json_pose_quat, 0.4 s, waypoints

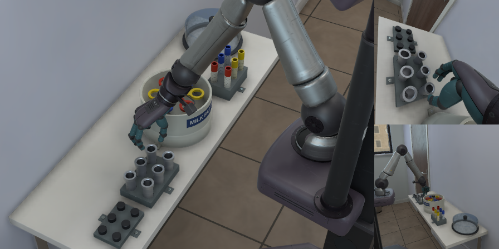R 482 168 106, 0 0 -100, 52 85 0, 43, tips 15 18 124, 24 76 126, 7 75 125, -10 40 66, -21 39 60. Base. Camera -320 1060 1365, 43 -56 -71, -80 -60 0
{"arm": {"position": [0.482, 0.168, 0.106], "rotation": [0.001, -0.271, -0.963, -0.001], "gripper": 0.043, "thumb": [0.015, 0.018, 0.124], "index": [0.024, 0.076, 0.126], "middle": [0.007, 0.075, 0.125], "ring": [-0.010, 0.040, 0.066], "little": [-0.021, 0.039, 0.060]}, "base": [0.000, 0.000, 0.000]}

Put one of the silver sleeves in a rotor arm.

{"arm": {"position": [0.482, 0.168, 0.083], "index": [0.025, 0.076, 0.125]}}
